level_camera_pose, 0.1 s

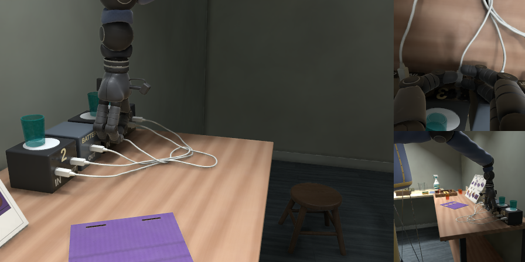R -202 327 909, -6 100 2, -22 1 -98, 4, tips 0 -15 159, 15 11 160, -15 14 161. Camera 365, 1 31 95, 100 -2 0
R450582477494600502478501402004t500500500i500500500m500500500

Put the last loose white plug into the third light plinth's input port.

R450582477495600502477501403000t500504496i500499497m500496496
